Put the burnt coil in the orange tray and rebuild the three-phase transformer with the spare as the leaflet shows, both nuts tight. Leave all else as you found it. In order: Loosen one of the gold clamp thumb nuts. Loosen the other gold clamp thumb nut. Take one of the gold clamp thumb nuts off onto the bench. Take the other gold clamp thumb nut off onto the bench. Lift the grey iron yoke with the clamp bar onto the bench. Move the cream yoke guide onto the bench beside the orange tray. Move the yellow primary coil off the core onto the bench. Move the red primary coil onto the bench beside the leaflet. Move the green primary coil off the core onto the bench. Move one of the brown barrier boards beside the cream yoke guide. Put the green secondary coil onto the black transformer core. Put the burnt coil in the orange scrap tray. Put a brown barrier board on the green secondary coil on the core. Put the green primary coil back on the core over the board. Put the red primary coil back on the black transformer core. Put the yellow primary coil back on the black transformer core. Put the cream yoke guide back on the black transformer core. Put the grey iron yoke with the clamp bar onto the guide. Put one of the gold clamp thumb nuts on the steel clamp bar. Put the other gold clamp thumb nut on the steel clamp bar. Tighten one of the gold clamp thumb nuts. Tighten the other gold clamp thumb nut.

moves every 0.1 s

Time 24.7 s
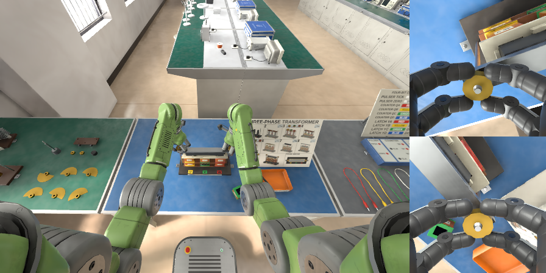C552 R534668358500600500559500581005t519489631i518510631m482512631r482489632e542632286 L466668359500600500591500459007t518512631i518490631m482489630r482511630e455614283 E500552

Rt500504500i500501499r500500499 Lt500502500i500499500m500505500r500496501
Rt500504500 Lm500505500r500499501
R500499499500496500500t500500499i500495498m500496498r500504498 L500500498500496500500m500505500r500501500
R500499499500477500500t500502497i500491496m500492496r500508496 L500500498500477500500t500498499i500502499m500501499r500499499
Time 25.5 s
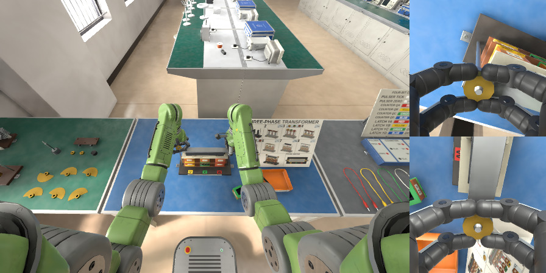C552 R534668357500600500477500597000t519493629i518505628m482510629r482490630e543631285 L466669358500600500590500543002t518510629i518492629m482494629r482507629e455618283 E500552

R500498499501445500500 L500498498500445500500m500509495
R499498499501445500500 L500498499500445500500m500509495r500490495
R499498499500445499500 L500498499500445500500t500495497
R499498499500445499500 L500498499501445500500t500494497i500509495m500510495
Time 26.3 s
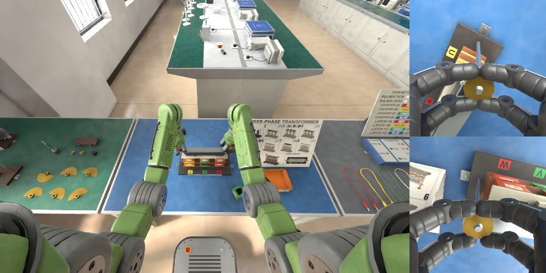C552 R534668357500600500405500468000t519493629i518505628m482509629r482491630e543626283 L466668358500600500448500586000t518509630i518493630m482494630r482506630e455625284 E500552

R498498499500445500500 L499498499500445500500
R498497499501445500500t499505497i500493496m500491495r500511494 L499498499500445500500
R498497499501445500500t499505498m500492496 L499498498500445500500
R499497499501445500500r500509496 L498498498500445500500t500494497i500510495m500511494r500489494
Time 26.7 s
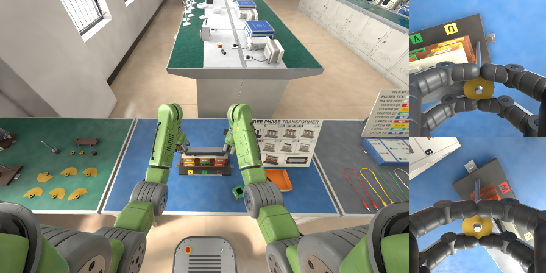C552 R534668357500600500460500408000t518493629i518506628m482508629r482493629e543623282 L466668358500600500402500520000t518509630i518494630m482494630r482506630e455627285 E500552

R499497499500445500500i500492496 L498498498500444500500
R498497499500445500500 L498498498500444500500
R498497499501445500500e500483499 L499499498500445500500
R498498498501445500500 L499499498501445500500
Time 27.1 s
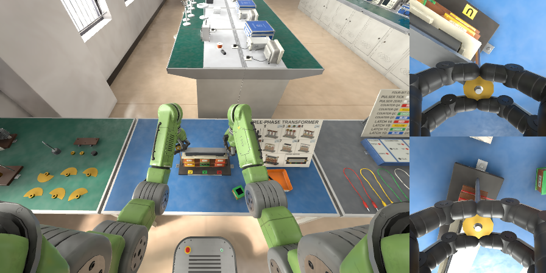C552 R534669357500600500531500405000t518494629i518506629m482508630r482493630e543618281 L466669359500600499414500449000t518509630i518494630m482494630r482506630e455630286 E500552

R498498498501445500500 L499499497501445500500
R498498498500445500500 L499499497500445500500
R498498498500445500500 L499499497500445500500
R499498498500444500500 L499499497500444500500
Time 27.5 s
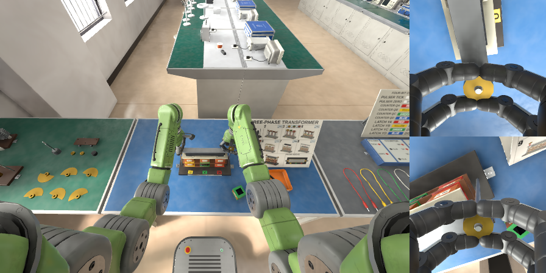C552 R534669357500600500595500469000t518494629i518506629m482508630r482494630e543614280 L466669359500600500490500400000t518508630i518494630m482494631r482506630e456632286 E500552

R499498498500445500500t500503498i500493497m500494497r500506497 L499499497500445500500t500496497i500507496m500508495r500492495
R499498498500445500500t500501499i500498499m500498499r500502499 L499499497500445500500t500499499i500503499m500503499r500497499
R499498498501449500500t500499500i500501500m500501500r500499500 L499499497500449500500t500501500i500499500m500499500r500501500
R499498498500468500500t500498500m500501500 L499499497500468500500t500501500r500501500
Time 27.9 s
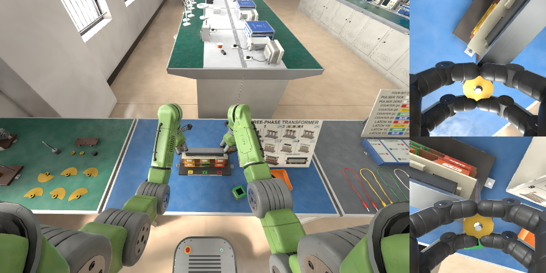C552 R534669357500600500590500543000t518493630i518508629m482509630r482492631e543611280 L466669359500600500562500422000t518509631i518493630m482492631r482507631e456634287 E500552

R499498498500489500500t500498500i500502500m500502500r500499500 L499499497500488500500t500502500i500498500m500499500r500502500
Rt500497500i500502500m500503500r500498500 Lt500503500i500497500m500498500r500502500
R500498499500504500500t500494500i500505500m500506500r500494500 L499499498500505500500t500506500i500493500m500493500r500508500
R500499499500523500500t500488500i500511500m500511499r500488499 L500499498500524500500t500512500i500488499m500487499r500514499
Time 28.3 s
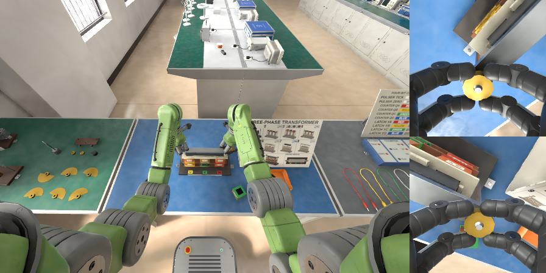C552 R534669357500600500591500541007t518488630i518511630m482513630r482488631e543610280 L466669359500600500560500420010t518514631i518488630m482488631r482511631e456634287 E500552

R500499499500544500500t500491500i500512500m500512499r500487499 L500499498500544500500t500512500i500487500r500514499
R500500498500554500500i500511501m500506501r500492500 L500499498500554500500t500505500i500492500m500494500r500507500
R500499499500555500500t500500501i500503501m500500501r500498501 L500499499500555500500t500498500i500498501r500501501
R500500499500555500500i500499501r500502501 L500500499500555500500i500502500m500501500
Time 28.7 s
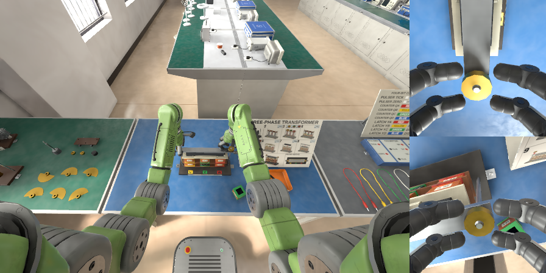C552 R534669358500600500593500464025t518481631i518522630m482521631r482479630e543614281 L466669359500600500486500401026t518521631i518479631m482480631r482521631e456633287 E500552

R500500499500555500500 L500499499500555500500m500501500r500498500
R500499499500555500500i500498500 L500499498500555500500
R500499499500555500500 L500499498500555500500i500501500
R500499498500556500500 L500499499500555500500
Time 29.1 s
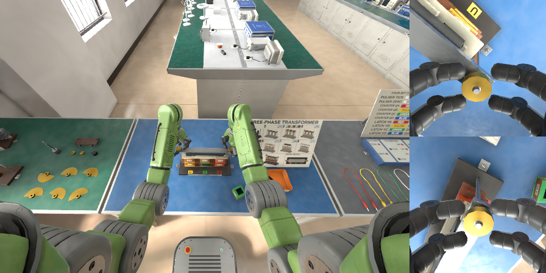C552 R534669358500600500536500407022t518481631i518520631m482519631r482481631e543618282 L466669358500600500417500444022t518519631i518481630m482481630r482519631e456631286 E500552

R500499499500556500500 L500499499500555500500
R500499499500555500500 L500499499500555500500
R500500499500555500500 L499499499500555500500
R500499499500555500500 L500499499500555500500
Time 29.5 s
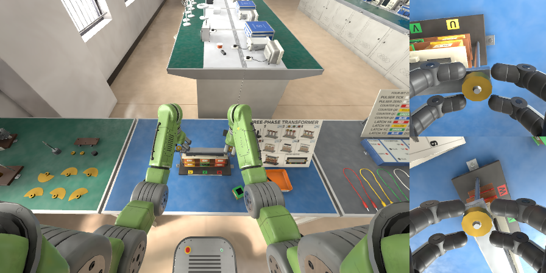C552 R534669358500600500454500411022t518481631i518519631m482519631r482481631e543622282 L466669359500600500403500524022t518519631i518481630m482481630r482519631e456628285 E500552

R500499499500555500500 L500500498500555500500
R500500498500555500500 L500499498500555500500
R500499499500555500500 L500499499500555500500
R500499499500555500500 L500499499500555500500
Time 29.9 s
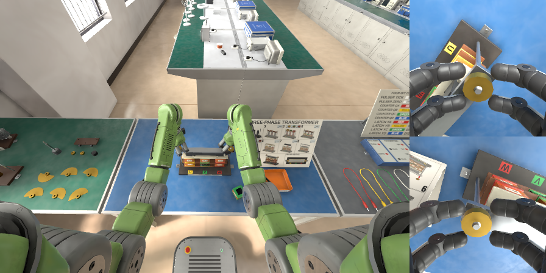C552 R534669358500600500403500474022t518481631i518519631m482519631r482481631e543625283 L466669359500600499453501588022t518519631i518481630m482481630r482519631e455626285 E500552

R500499499500555501500 L500499499500555500500
R500499499500555501500 L500499499501555500500
R500499499500555500500 L500500498501555500500
R500500499500555500500 L500499498500555500500
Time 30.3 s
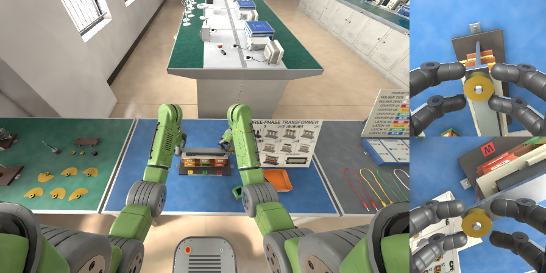C552 R534669358500600500416500554022t518481631i518519631m482519631r482481631e543628284 L466669358500600500534500594022t518519631i518481630m482481630r482519631e455623284 E500552

R500499499500555500500 L500499499500555500500
R500499498500555500500 L500499499500555500500
R500499499500555500500 L499499499500555500500
R500499499500555501500 L500499499500555500500
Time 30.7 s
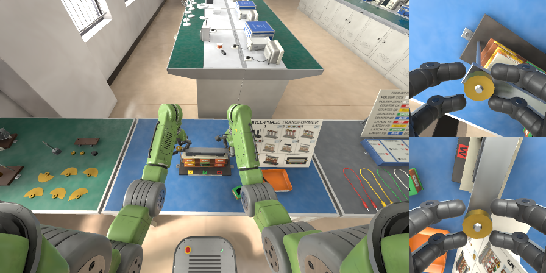C552 R534669358500600500484500599022t518481631i518519631m482519631r482481631e543631285 L466669359500600499592500539022t518519631i518481630m482481630r482519631e455619283 E500552

R500499499500555501500t500502500i500497500m500497500r500503500 L500499499500555500500t500498500i500503500m500503500r500497500
R500499498500555500500t500504500i500495500m500495500r500505500 L500499498500555500500t500495500i500505500m500505500r500495500
R500499498500551500500i500495500m500495500r500505500 L500499498500552500500m500505500r500495500
R500499499500532500500t500504500i500495500m500495500r500505500 L500499499500532500500t500496500i500505500m500505500r500495500
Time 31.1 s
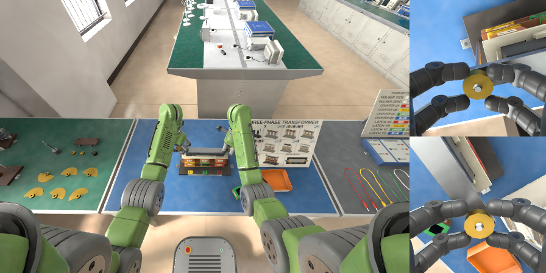C552 R534669357500600500557500582014t518485631i518515631m482515631r482486631e542633285 L466669359499600500593500463013t518515631i518485630m482485631r482515631e455616283 E500552

Rt500503500i500495500m500495500r500505500 L500499499500511499500t500497500i500505500m500505500r500495500
Rt500503500i500495500m500495500r500505500 Lt500497500i500505500m500505500r500495500
Rt500504500i500495500m500500499r500505500 Lt500497500i500505500m500505500r500495500
R500499498500500500500t500504500i500495500m500501500r500500499 Lt500502500i500499500m500502500r500495500
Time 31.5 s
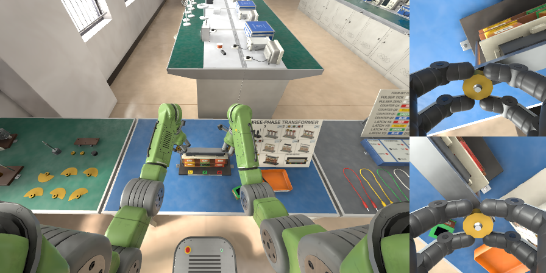C552 R534669358500600500560500580005t518489631i518510631m482513631r482489632e542633286 L466668359500600500592499460008t518513631i518489631m482490631r482510631e455615283 E500552

Rt500504499i500500499 Lm500499500r500498500
R500499499500496500500t500500499i500499499m500499499r500502499 L500500499500496500500t500497497i500505497m500504497r500497497
R500499499500477500500t500502498i500495497m500494497r500507497 L500500499501477501500t500494497i500509496m500508496r500494496
R500499498500456500500t500503497i500491495m500491495r500510495 L500499499501456501500t500496498i500506497m500505497r500496497
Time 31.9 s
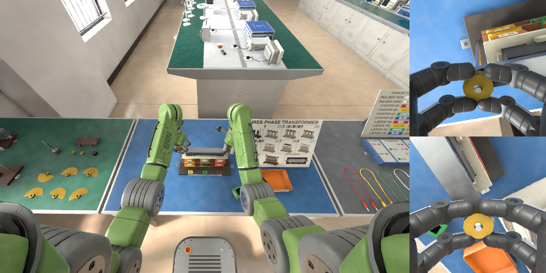C552 R534669357500600500540500592002t518491630i518509630m482513630r482489631e543633286 L466669359500600500598500483007t518512630i518490630m482493629r482508630e455616283 E500552

R500499499501446500500t500504497m500492496 L500499499500447500500t500496498i500506497m500503499r500496498
R500498499501445500500m500491495r500510494e500491498 L500499499500445499500t500496498i500507496m500502499r500495497
R500498499500445500500t500504498i500495498m500492496r500511495 L499499499500445500500t500495498i500508496m500503499r500494497
R499498500500445500500i500494498m500491495 L499499499500445500500t500494497i500509495m500505498r500493496
